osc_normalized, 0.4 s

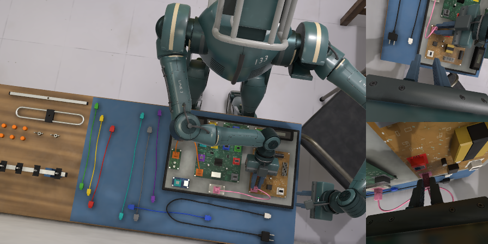R 472 149 53, 72 0 -70, 0 100 1, 13. L 506 266 205, 1 -39 -92, -100 -1 0, 26. Base. Camera 565 -121 1420, -21 -2 -98, -15 99 1

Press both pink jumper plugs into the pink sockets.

[-0.002, 0.005, 0.029, 0.004, -0.026, -0.004, 1.00, 0.000, 0.000, 0.000, 0.000, 0.000, 0.000, 0.53, 0.000, 0.000, 0.000]
